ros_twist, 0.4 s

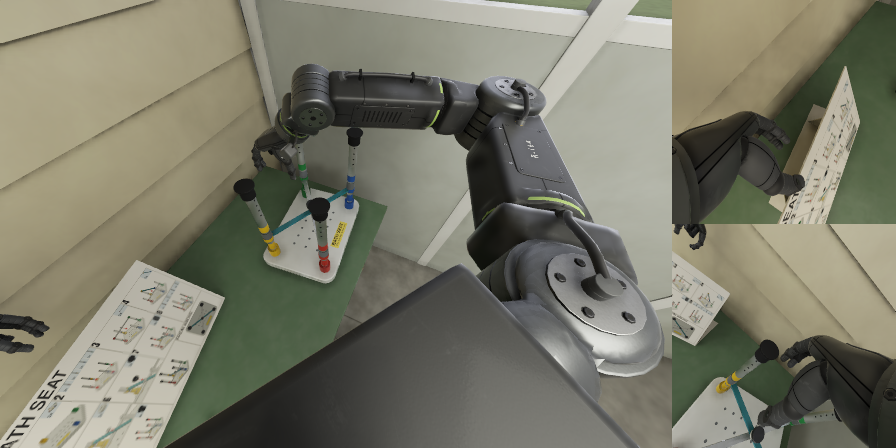R 520 -107 485, 4 1 -100, 79 61 4, 69, tips 12 -1 105, 20 80 106, 5 80 106, -8 34 55, -18 32 50. L 475 471 325, -41 -41 -81, -82 -23 53, 44, tips 13 -11 104, 19 -67 106, 6 -68 105, -8 -34 55, -18 -33 50. Base. Camera 116 -34 833, 49 -28 -82, -49 -87 0

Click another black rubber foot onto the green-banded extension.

finished: true
